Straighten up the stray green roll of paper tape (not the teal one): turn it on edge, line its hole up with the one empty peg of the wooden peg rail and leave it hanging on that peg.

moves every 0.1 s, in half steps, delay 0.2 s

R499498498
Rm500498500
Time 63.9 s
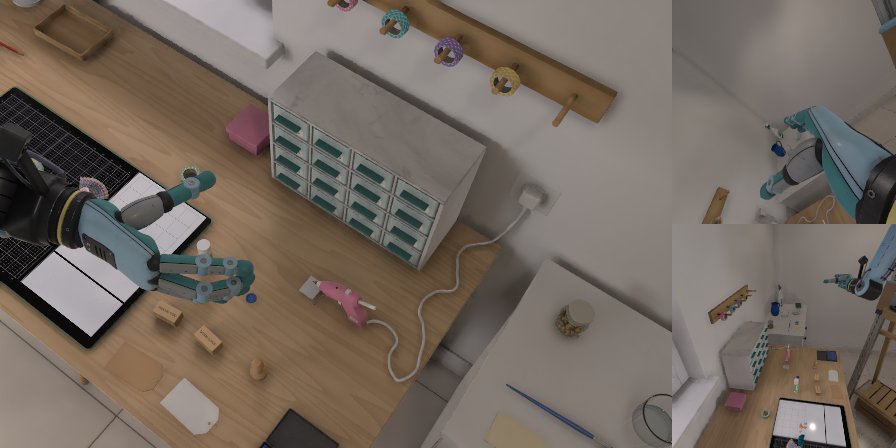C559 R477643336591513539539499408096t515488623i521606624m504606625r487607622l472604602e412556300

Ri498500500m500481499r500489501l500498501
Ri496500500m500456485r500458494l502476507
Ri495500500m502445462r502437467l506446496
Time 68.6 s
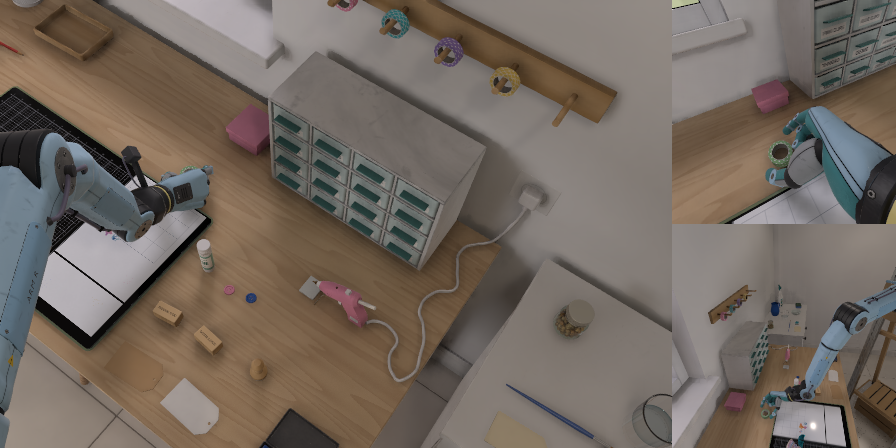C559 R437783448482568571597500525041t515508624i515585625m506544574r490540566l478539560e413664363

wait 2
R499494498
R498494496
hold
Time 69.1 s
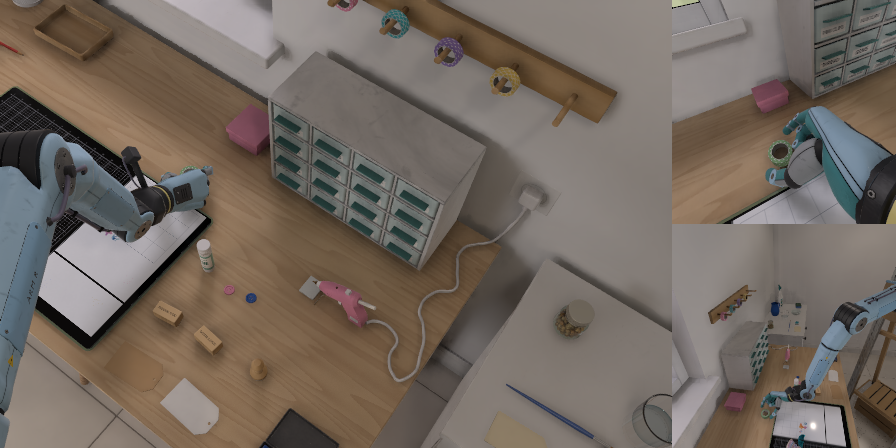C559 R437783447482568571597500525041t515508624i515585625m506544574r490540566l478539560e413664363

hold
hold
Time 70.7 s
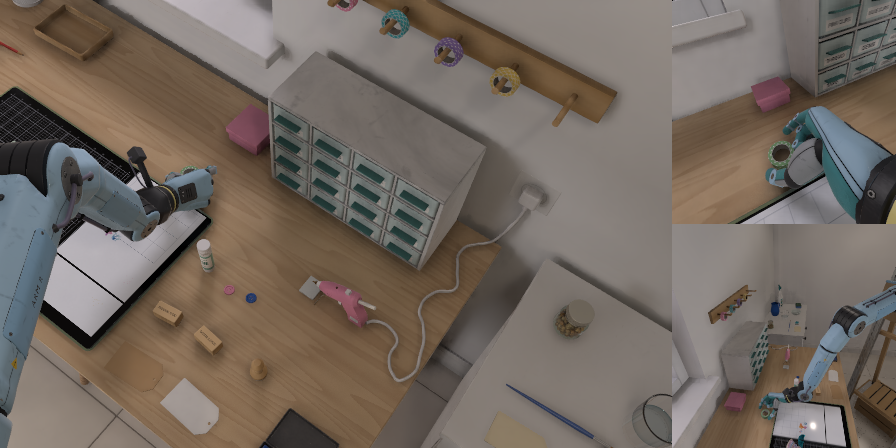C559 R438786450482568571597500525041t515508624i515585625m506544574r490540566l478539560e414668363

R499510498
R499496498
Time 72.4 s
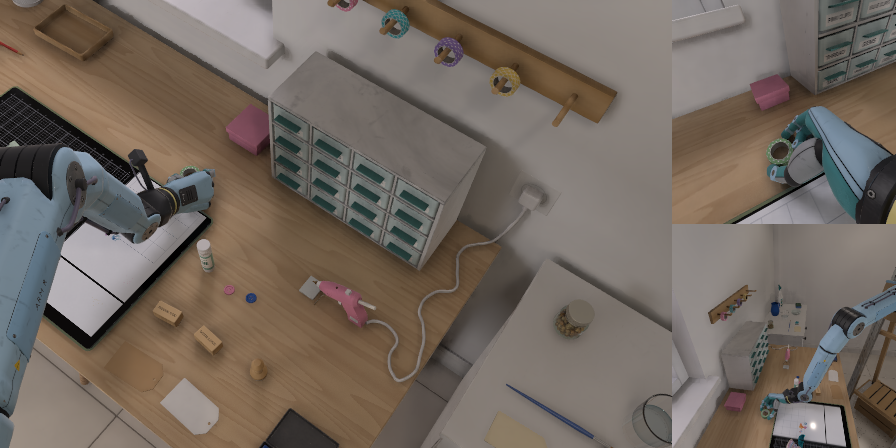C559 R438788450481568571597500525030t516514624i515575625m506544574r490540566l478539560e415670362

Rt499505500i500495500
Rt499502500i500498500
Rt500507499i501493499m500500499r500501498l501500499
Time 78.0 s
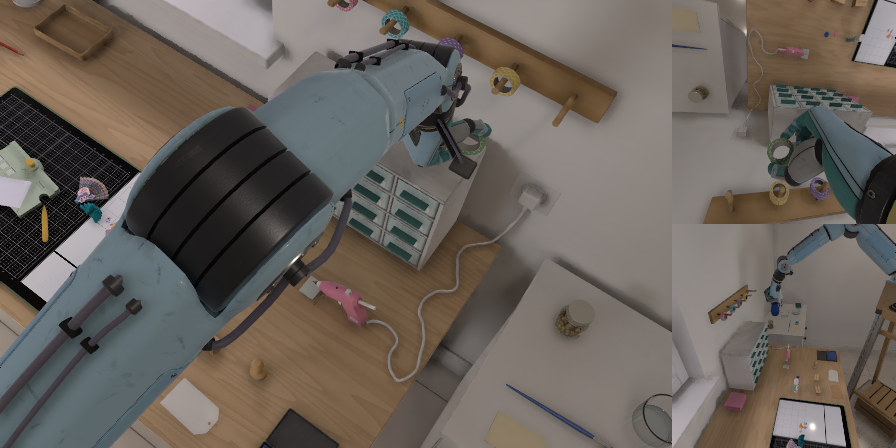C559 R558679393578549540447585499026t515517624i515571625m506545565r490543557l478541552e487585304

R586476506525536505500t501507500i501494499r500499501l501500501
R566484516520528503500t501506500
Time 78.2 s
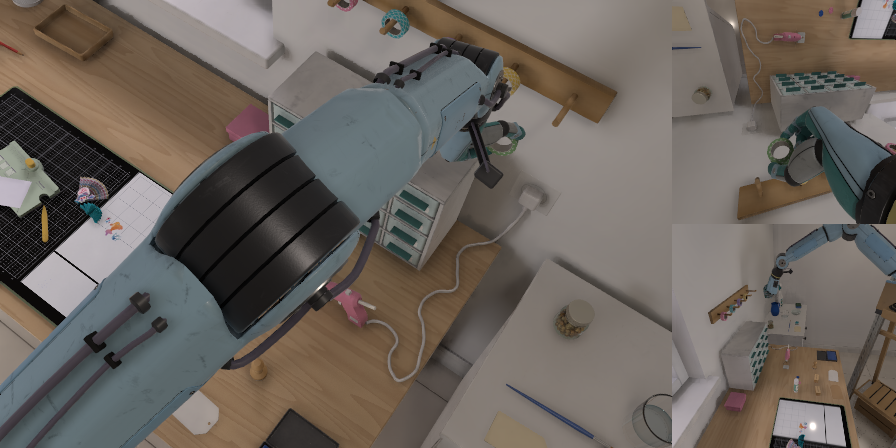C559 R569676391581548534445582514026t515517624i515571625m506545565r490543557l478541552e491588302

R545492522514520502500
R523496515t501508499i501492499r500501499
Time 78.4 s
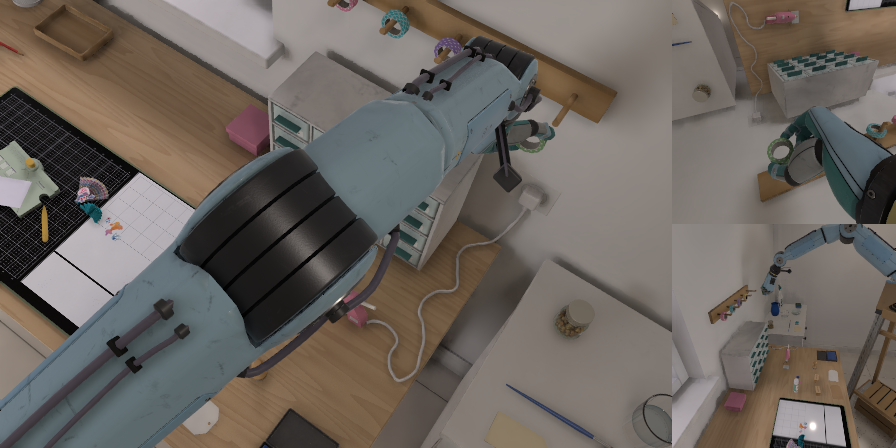C559 R577674391583548527445579527026t516517624i515571625m506545565r490543557l478541552e494592302

Rt500507499i500494499m500500499l500500499
Rt500506499i500495499
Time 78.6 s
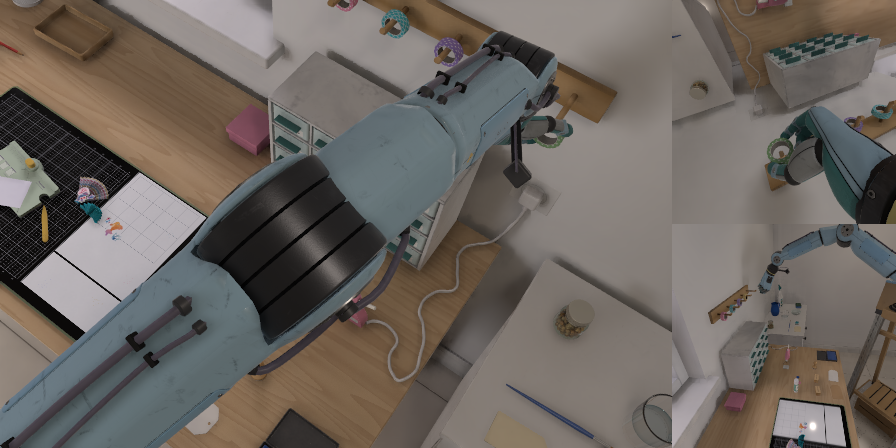C559 R582673393585548524447577535026t516517625i515571625m506545565r490542558l479541553e496596304

Rm500499500
Ri501494499r500499501l500500501
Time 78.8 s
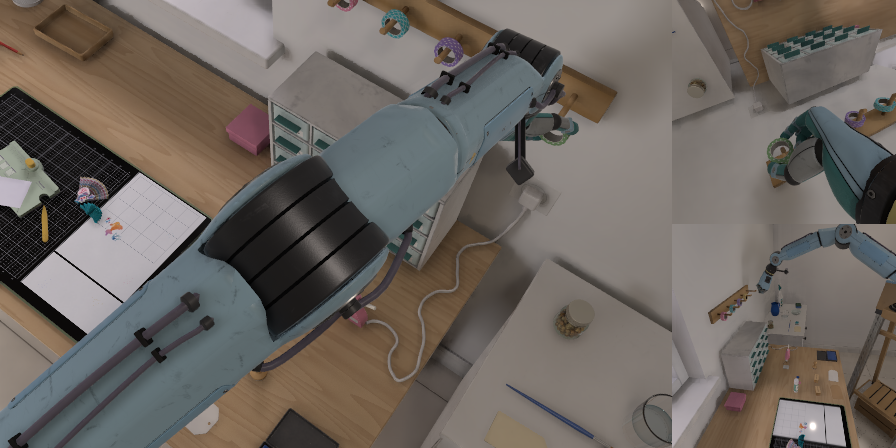C559 R584673394585547523447577537026t516517625i515571625m506545565r490543557l478541552e496597305

Rm500500501
hold
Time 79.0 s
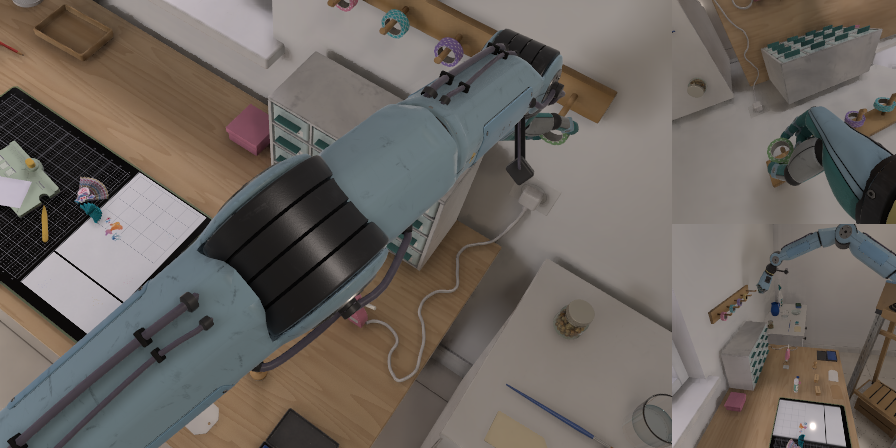C559 R584673394585547523448577537025t516518624i515571625m506544564r490543557l478541552e496597305

hold
hold
hold
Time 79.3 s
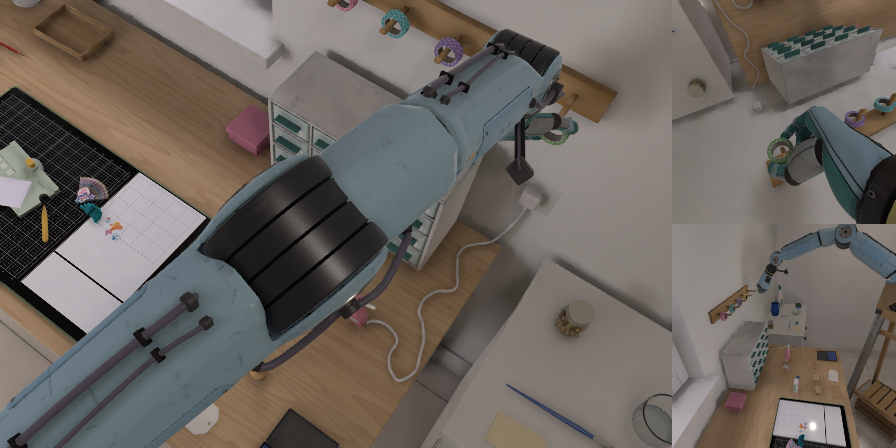C559 R584673394585547523448577537026t516517624i515571625m506545565r490542558l478541553e496597305

R497506504
R500514509
R501524515
R504524516500502500500
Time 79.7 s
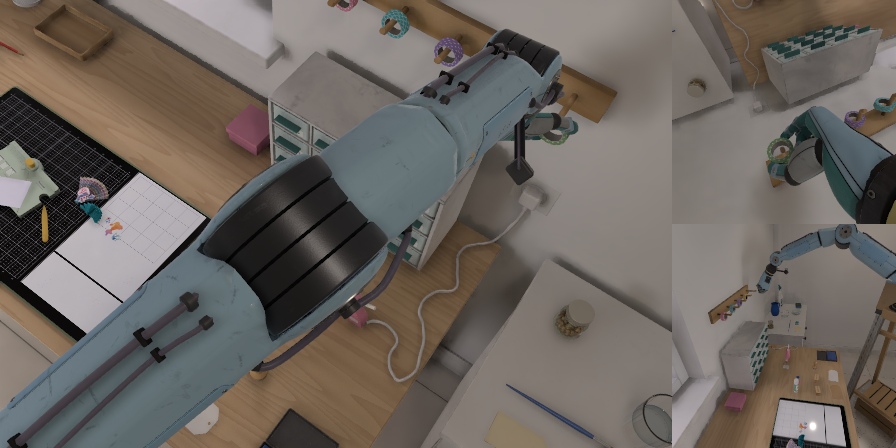C559 R584673394585547523448577537026t516517624i515571625m506545565r490542558l478541553e496597305

R510520520
R514510524
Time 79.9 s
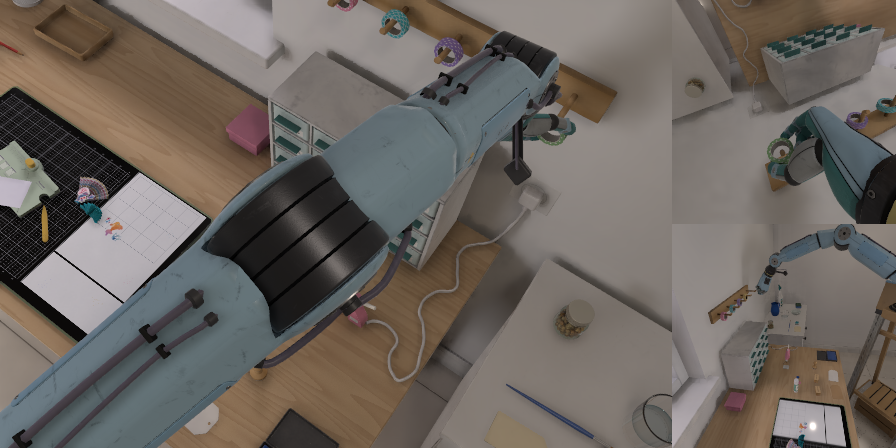C559 R584675396585547523448577537026t516517624i515571625m506545565r490542558l478541553e497599307

R518502527502500499500
R517498529
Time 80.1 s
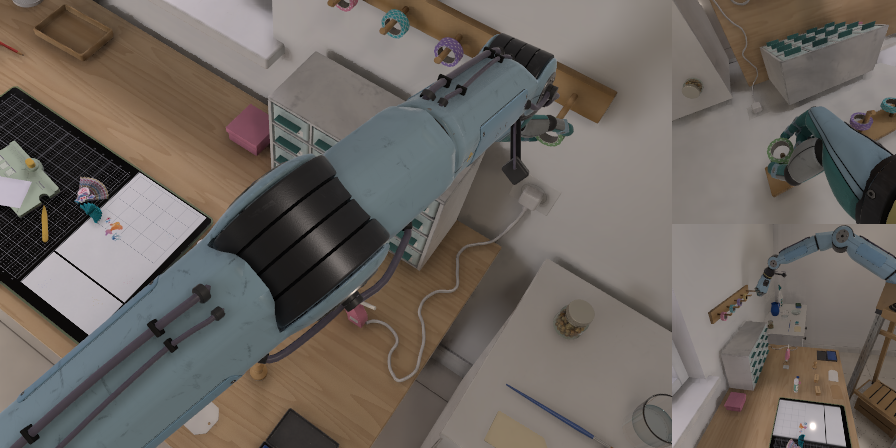C559 R585678397585547522448577537026t516517624i515571625m506545565r490542558l478541553e497602309

R519498529
R519500529
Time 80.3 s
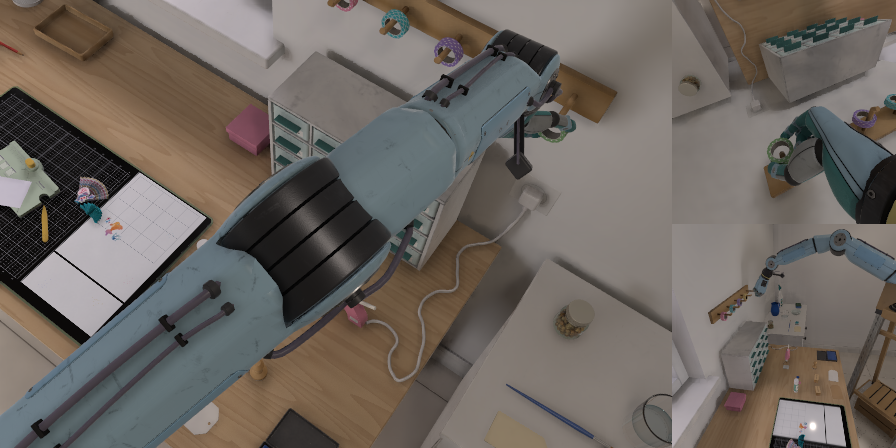C559 R586679400585547522448577537026t516517624i515571625m506545565r490542558l478541553e498606311

R518506527
R516510523
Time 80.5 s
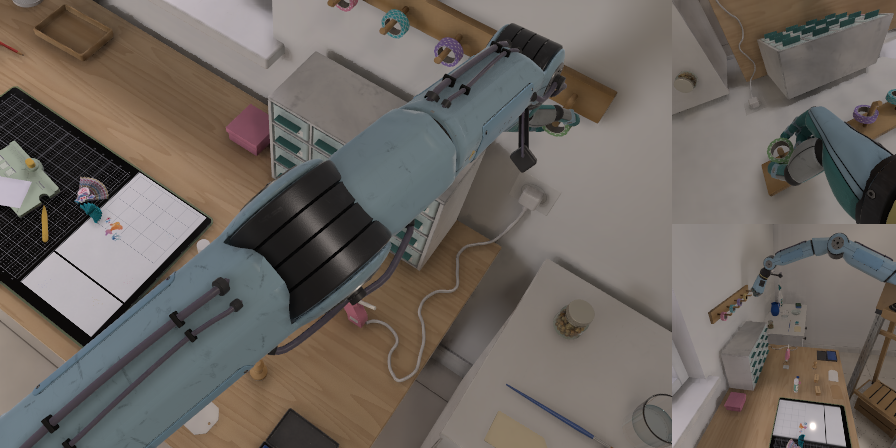C559 R588679403585547523448576538026t516517624i515571625m506545565r490542558l478541553e499610313

R514512518
R508510512
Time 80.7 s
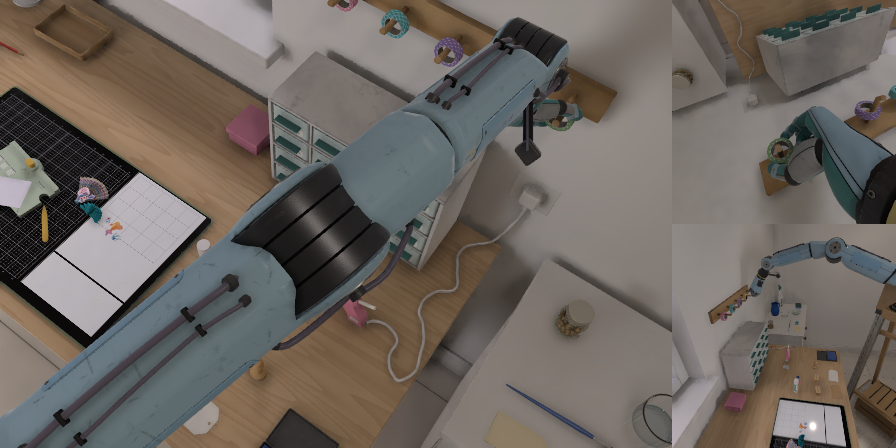C559 R590679406585547523448576538026t516517624i515571625m506545565r490542558l478541553e499615316

R503506505
R500502500t500507499
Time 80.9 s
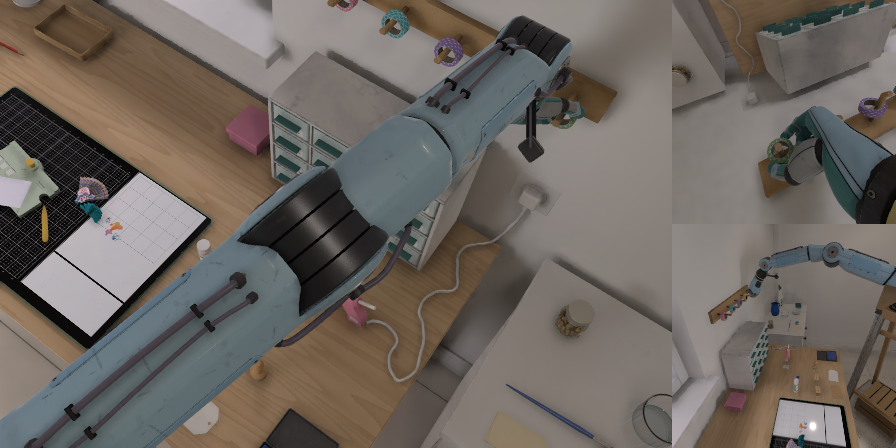C559 R592681408585547523448576538026t516517624i515571625m506545565r490542558l478541553e500620319

Rt501510499i501494499m500500499r500501499l501500499
Rt501512499i501493499
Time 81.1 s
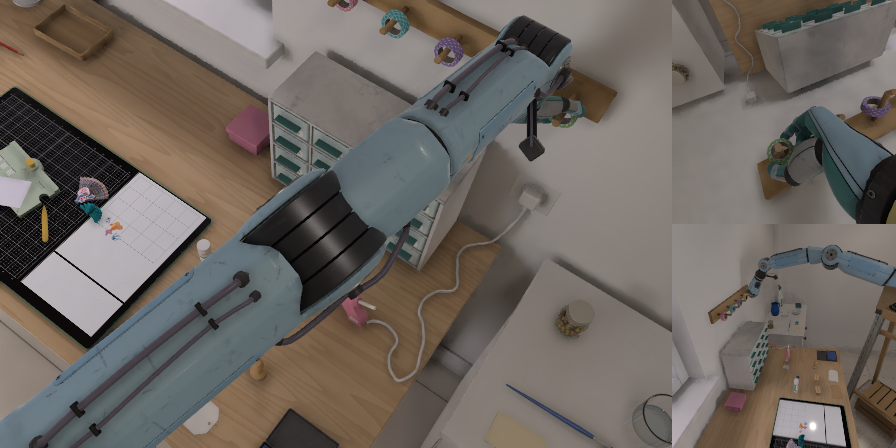C559 R592681409585547523448576538026t516516624i515570625m506545565r490542558l478541553e500622320

Rt501513498i501491498m500500498r500501498
Rt501510499i501493499m500500499r500500499
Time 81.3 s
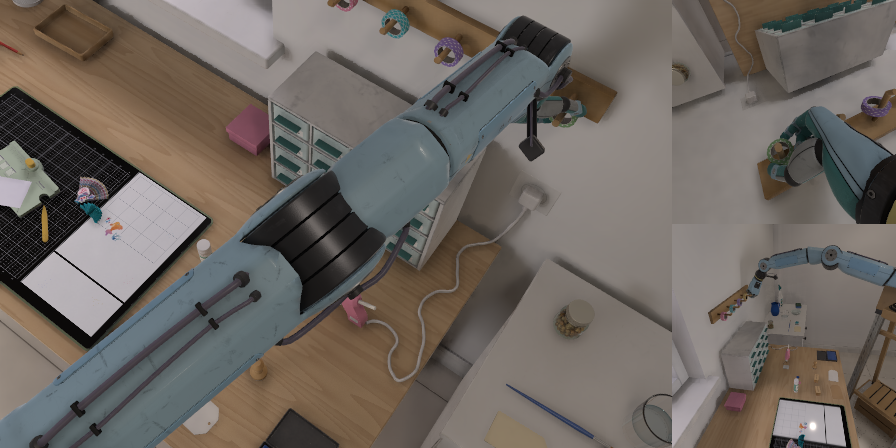C559 R593681409585547523448577538026t516516624i515570625m506545565r490542558l478541553e500623320

Rt500503500i500498500m500500501r500499500
Rt500499500i500501500m500500501r500500501l500500501
hold
Rt500499500i500501500
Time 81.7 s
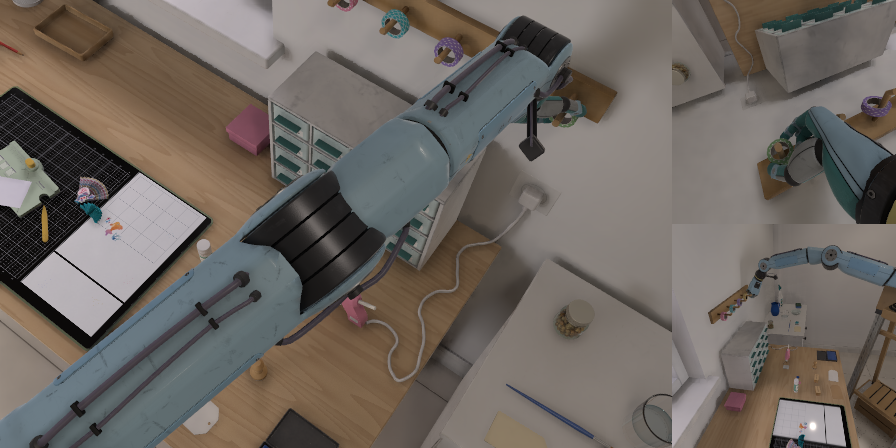C559 R593681409585547523448577538026t516516624i515570625m506545564r490542557l479541552e500623320

Rt500499500i500502500
Rt500497500i500504500
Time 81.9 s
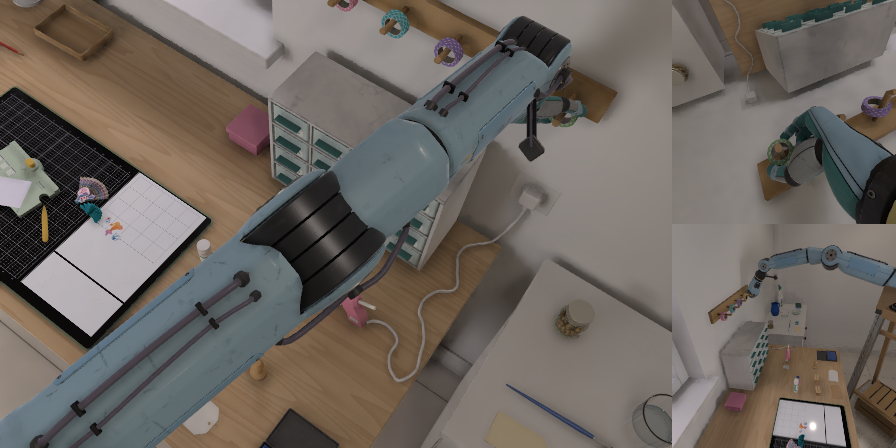C559 R593682409585547523448577538028t516514624i515570625m506545564r490542558l478541552e500623320

Rt500494500i500509500m500499503r500500502l500499501
Rt500493500i500511500m500499506l500498504
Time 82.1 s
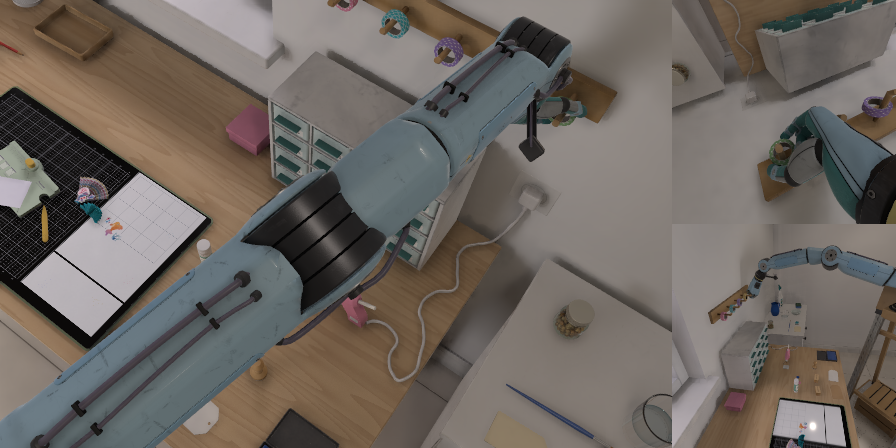C559 R593682409585547523448577538029t516514625i515571625m506545564r490543558l478541553e500623320

Rt500496500m500500506r500497504l500500503
Rt500499500m500500506r500499503l500500503
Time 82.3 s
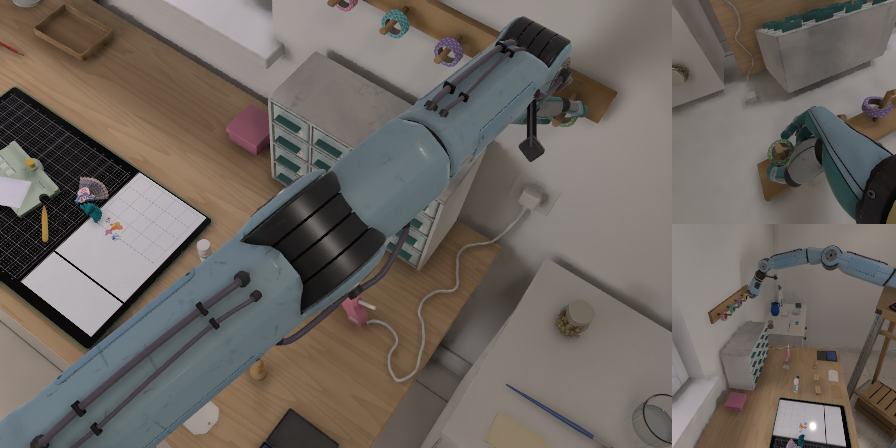C559 R593682409585547523448577538033t515512625i515575625m506544565r490543558l478541553e500623320

Rt500502500i500502500m500500504r500500503
Rr500501503l500500502
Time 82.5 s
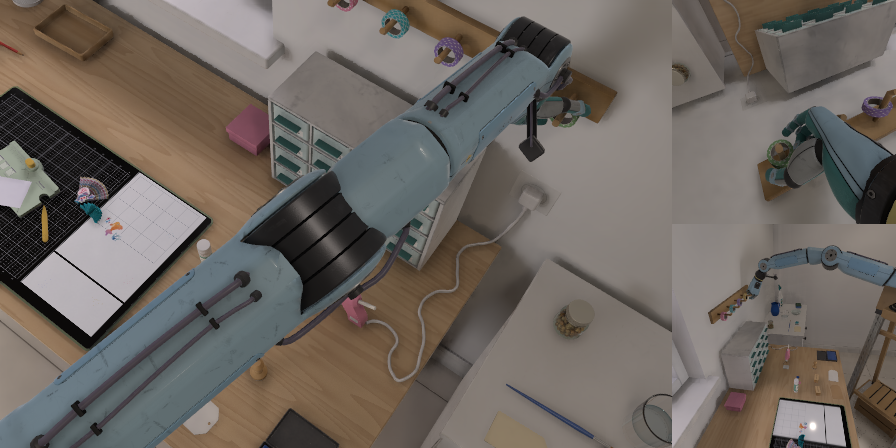C559 R593682409585547523448577538040t515508625i515582625m506544569r490542560l478540555e500623320

R493496490m500500502r500500502
R486496480m500500501r500500502
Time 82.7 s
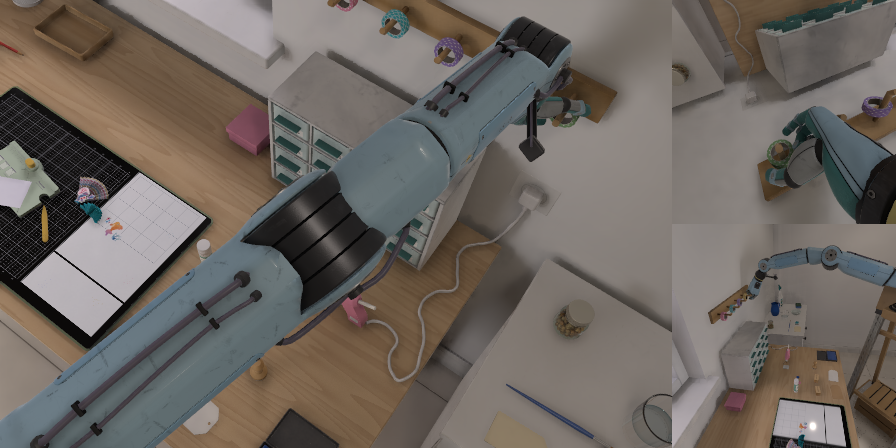C559 R593682409585547523448577538040t515508625i515583625m506544573r490541562l478540557e500623320

R476494465r500499501
R466494455r500499501l501499501
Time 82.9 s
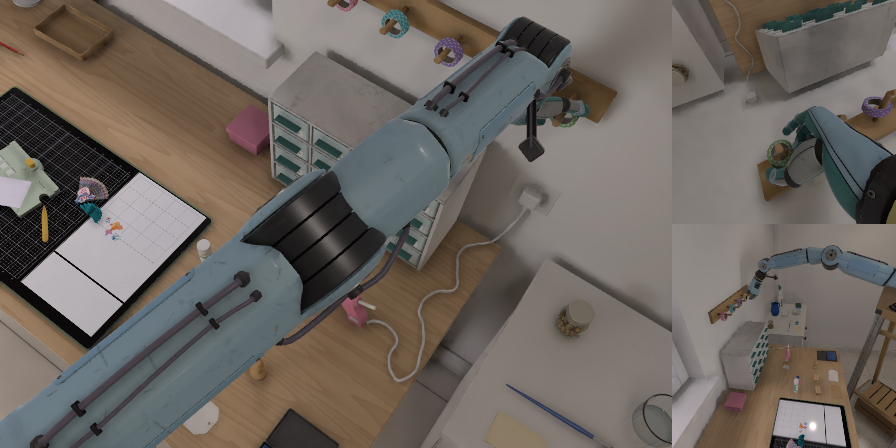C559 R592682409585547523448577538039t515510625i515584625m506544574r490541564l478540558e500622319

R458490443r500499501l501499502
R453488434l501499501
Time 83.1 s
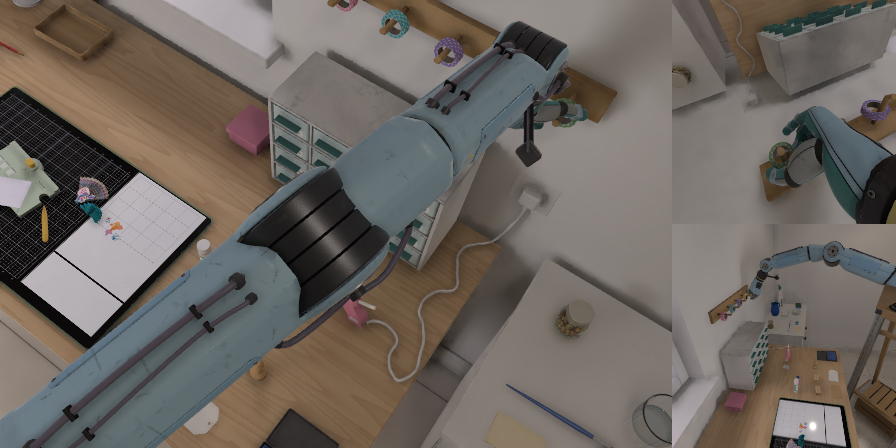C559 R591682406585547523448577538039t515510625i515584625m506544574r490541565l478540558e500616317

R449486430
R450484431
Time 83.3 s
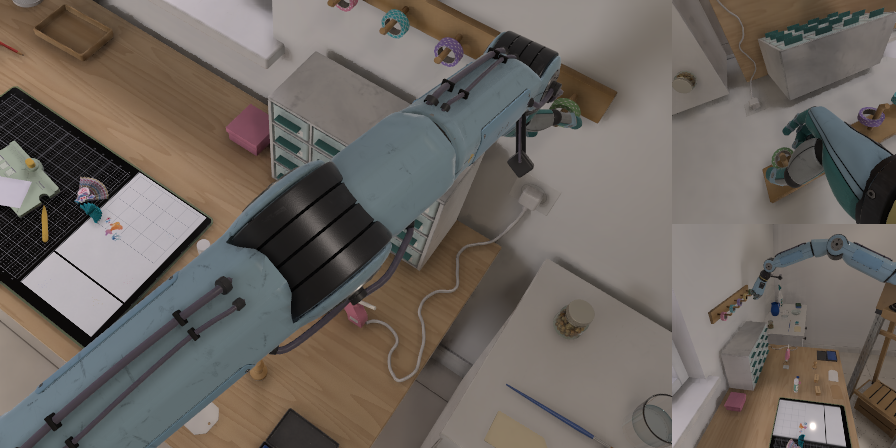C559 R587681401586547523448577538039t515510625i515584625m506544574r490540565l479540559e499608312

R456482439
R462482447
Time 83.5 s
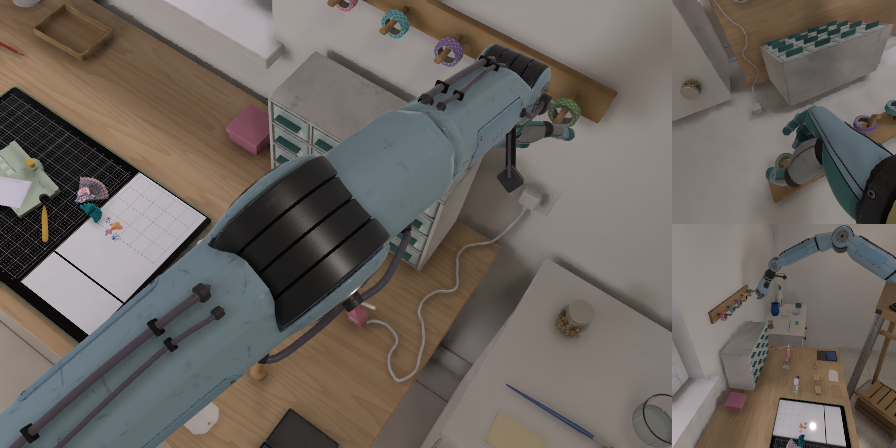C559 R583680395586546523448577538039t515510625i515584625m506544574r490540566l479539559e497600307

R471484461
R478486471
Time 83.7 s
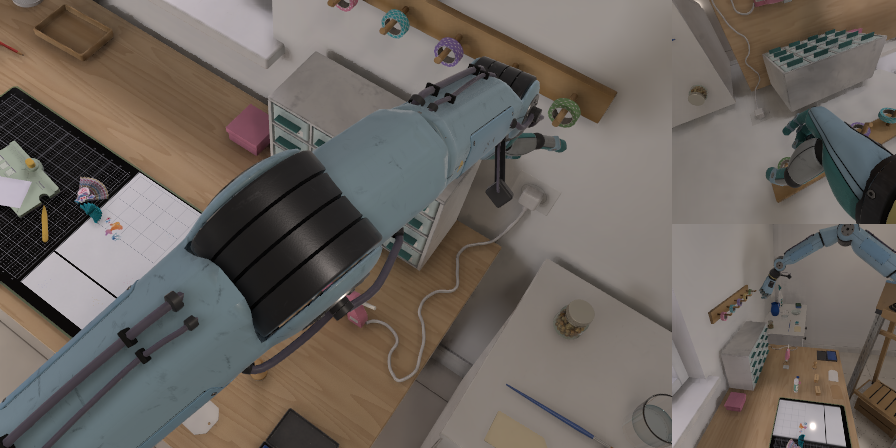C559 R579679389586546523448577538039t515510625i515584625m506544574r490540566l479539559e494593303

R487490484
hold
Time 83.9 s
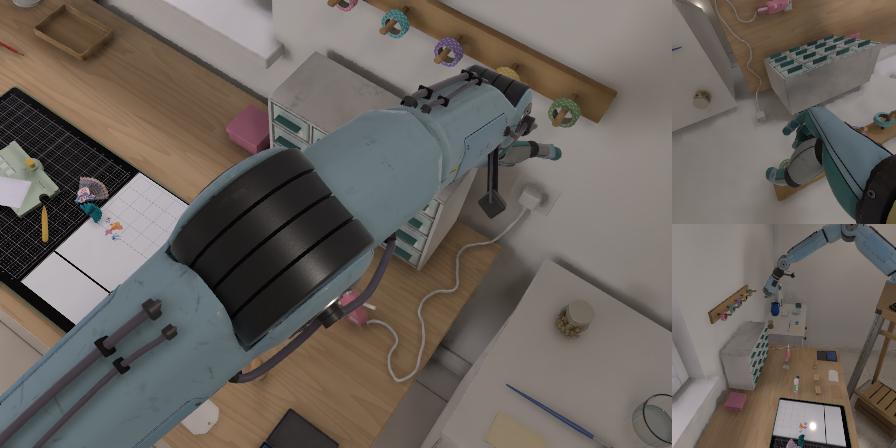C559 R576677385586547523448577538039t515510625i515584625m506544574r490540566l479539559e493588300

hold
hold
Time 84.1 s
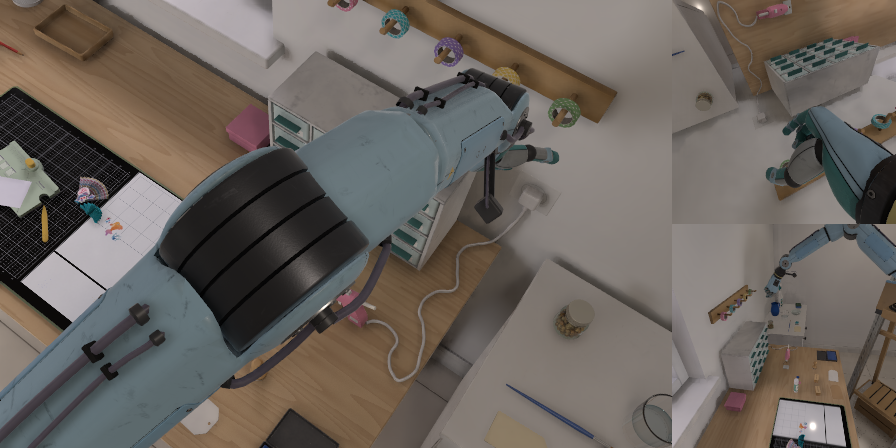C559 R575677383585547523448577538039t515510625i515584625m506544574r490540566l479539559e492587298

hold
hold
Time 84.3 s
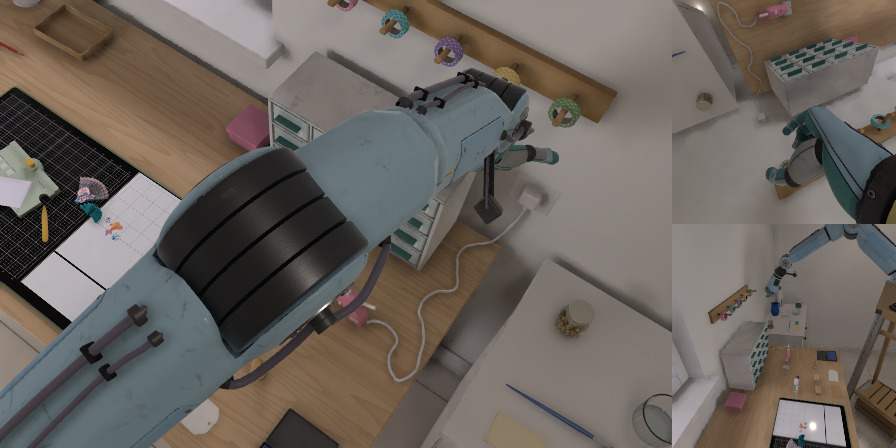C559 R575677383585547523448577538039t515510625i515584625m506544574r490540566l479539559e492586298

hold
hold
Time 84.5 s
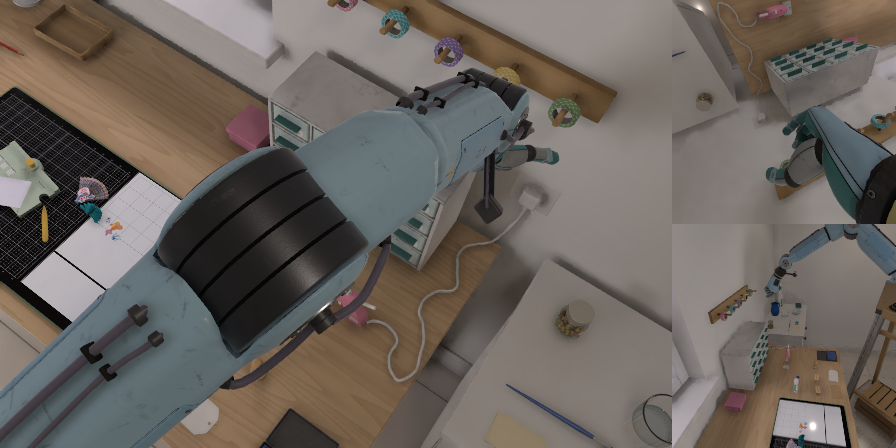C559 R575677383585547523448577538039t515510625i515584625m506544574r490540566l479539559e492587298

hold
hold
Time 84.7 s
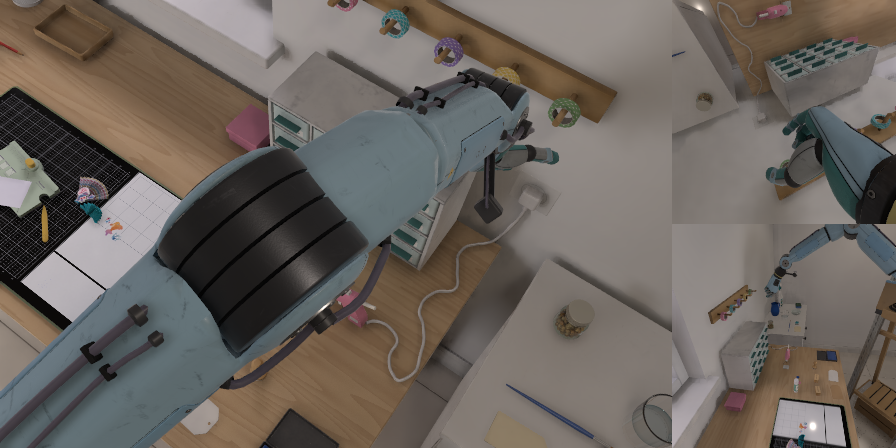C559 R575677383585547523448577538039t515510625i515584625m506544574r490540566l479539559e492587298

hold
hold
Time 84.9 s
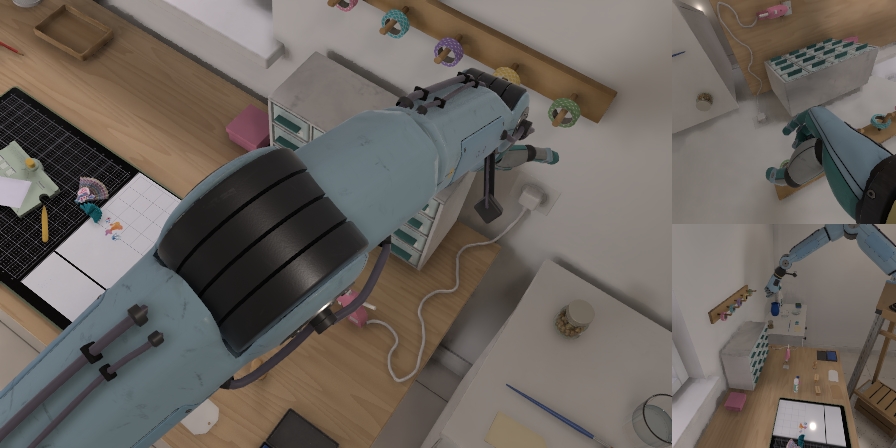C559 R575677383585547523448577538039t515510625i515584625m506544574r490540566l479539559e492587298

done
